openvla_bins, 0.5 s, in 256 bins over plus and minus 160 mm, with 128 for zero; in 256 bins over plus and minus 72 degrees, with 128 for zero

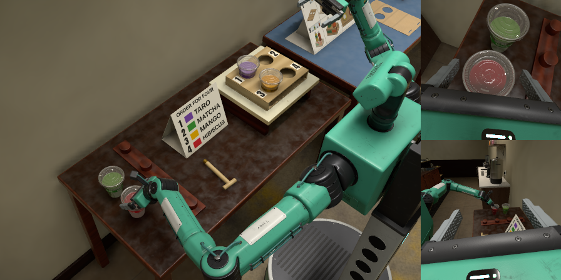R 356 -441 1616, -77 53 -35, -63 -69 35, 110. L -276 196 1669, -61 17 78, 52 -65 55, 110. Base. Camera 1526, 0 -64 -77

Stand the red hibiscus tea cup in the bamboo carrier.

128 128 128 128 128 128 255 128 136 137 128 128 128 255 128 128 128
